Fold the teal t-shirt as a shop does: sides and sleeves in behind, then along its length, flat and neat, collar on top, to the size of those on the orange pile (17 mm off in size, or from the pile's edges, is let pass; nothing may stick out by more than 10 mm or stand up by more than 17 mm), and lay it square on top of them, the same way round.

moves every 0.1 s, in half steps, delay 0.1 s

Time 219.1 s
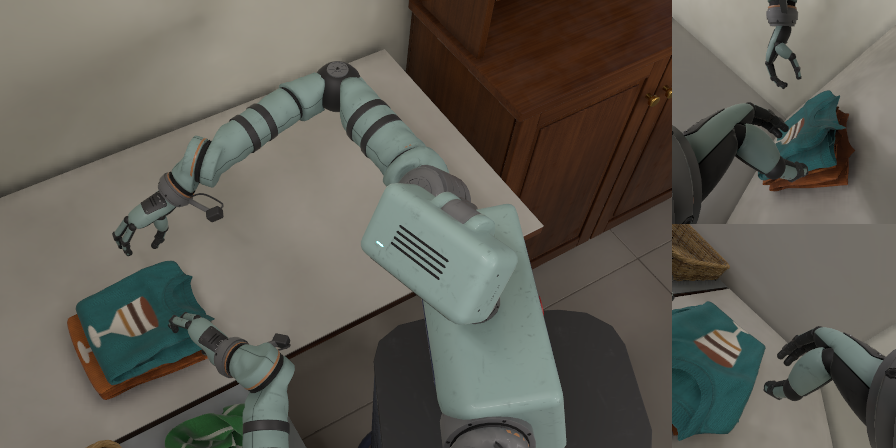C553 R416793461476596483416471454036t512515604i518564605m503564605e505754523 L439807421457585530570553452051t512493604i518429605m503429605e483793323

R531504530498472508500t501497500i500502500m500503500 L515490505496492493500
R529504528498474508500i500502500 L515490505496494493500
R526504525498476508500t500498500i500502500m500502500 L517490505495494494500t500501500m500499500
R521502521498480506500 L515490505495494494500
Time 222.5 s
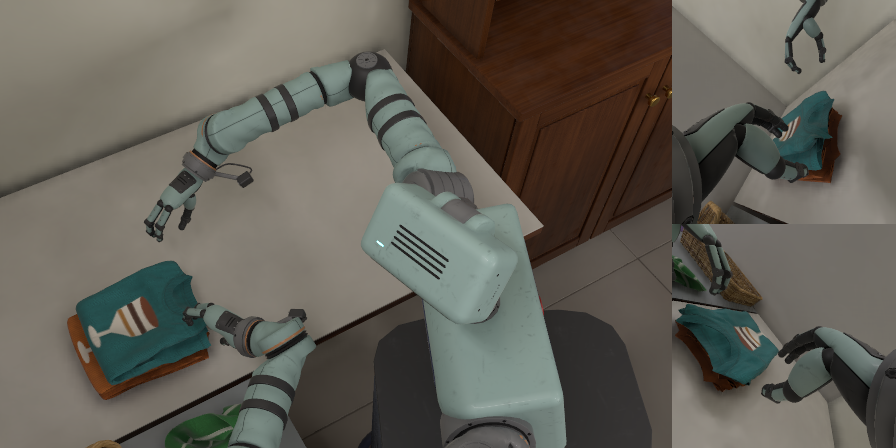C553 R425797470473591469439459433045t513511604i518568605m503568605e517758528 L447806425457588521579548462053t512493604i518428605m503428605e473769333

R509518498489490507500t500498500m500502500 L525504516505480512500m500501500
R511520499489490509500 L523504515505480512500
R511522499489490509500i500501500e511576493 L518504516505480512500
R511524499487490509500e512590487 L512504516503480511500i500501500
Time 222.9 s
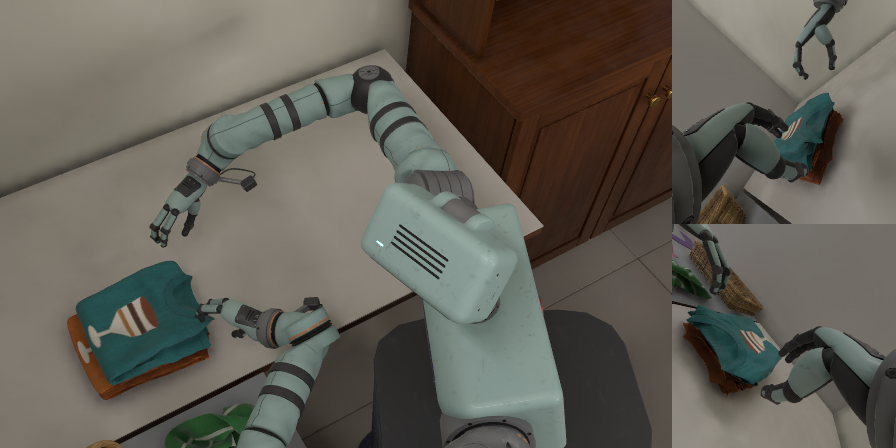C553 R426802470470587460446450432047t512509604i518569605m503570605e519770528 L451807428447583517579555474052t512493604i518428605m503429605e476779343

R511524499486490511500t500499500i500502500m500501500e510588482 L506504514503482511500
R511526499486488511500e507584475 L499508518503482511500
R511524499487488509500t500498500m500502500e505578470 L496510522500480513500t500499500i500501500
R509522498489490509500e502564471 L494512525500480513500
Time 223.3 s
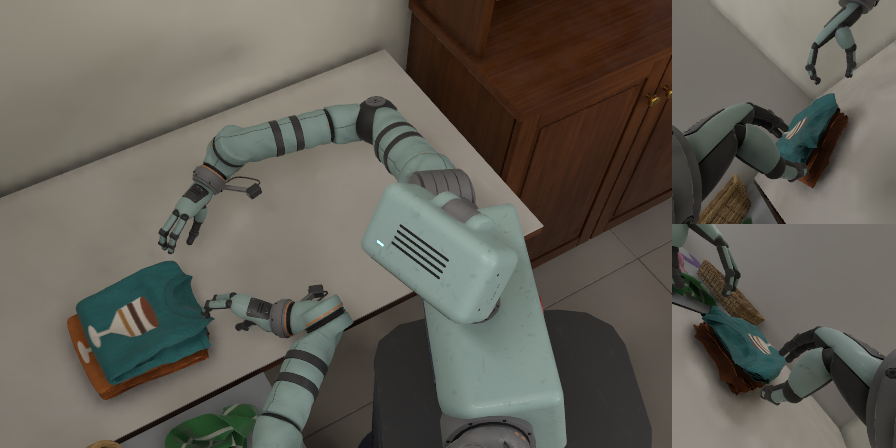C553 R428807470468580449456440434049t512508604i518571605m503570605e522788523 L451809432439578510577562487051t512493604i518429605m503429605e480787353

R509520497491490508500i500501500e500554473 L494514525502482513500
R507516496492492506500e497544474 L493512525501484511500
R507512498492494506500e496536478 L494510521502486509500m500501500
R505506497494496505500e497526482 L495506515502490507500
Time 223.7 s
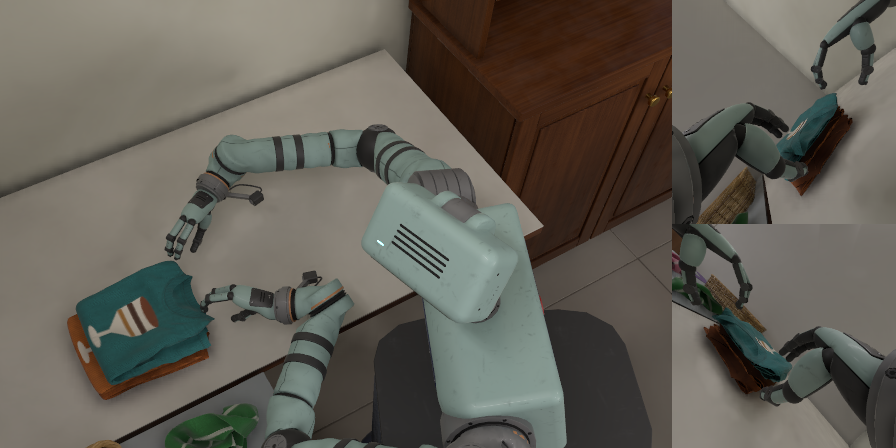C553 R430812469467574441464433436052t512507604i518571605m503572605e522798518 L449812438431573502573569498050t513492604i518430605m503429605e485792364

R505504497497496503500 L500504508501494504500
L501500502
hold
hold
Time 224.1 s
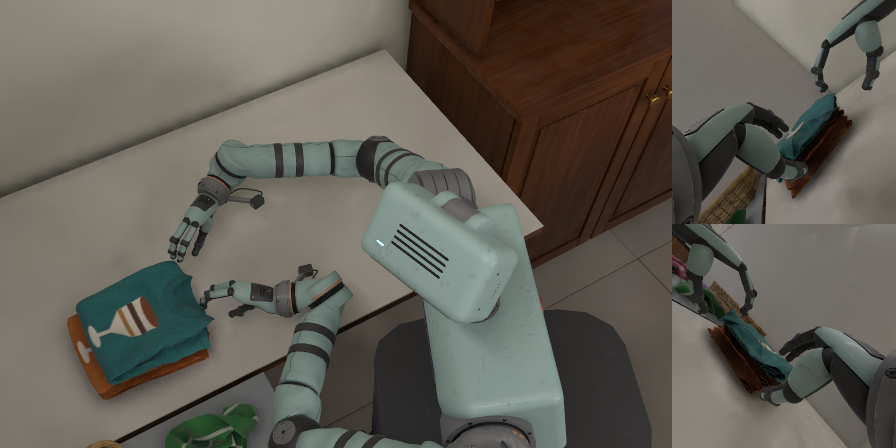C553 R430813469467572439467430436052t512507604i518571605m503572605e522800517 L448813440429571499571571501050t513492604i518430605m503430605e487792366

R499496496 L499496496
R495496490500502500500 L495496494499498502500
R490496484498504499500 L494498492
R487496479498504501500 L491498487
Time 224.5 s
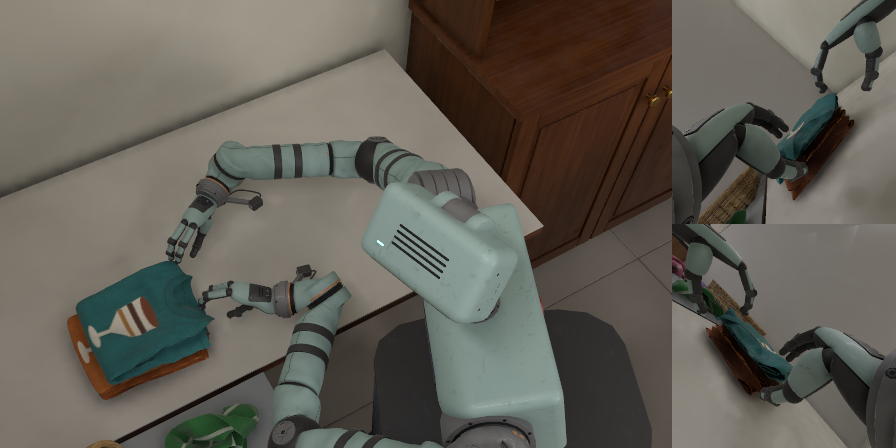C553 R429813467467571439466430437052t512507604i518571605m503572605e521801516 L447813439429570498570571502050t513492604i518430605m503430605e487792366

R485496475498504501500 L488496484500498500500
R483496472498504501500t500501500i499499500m500499500 L488496484t500499500i500501500
R483496474499504502500 L488498484501498502500m500501500
R486496477499506502500m501500500 L488498486501498502500m500501500
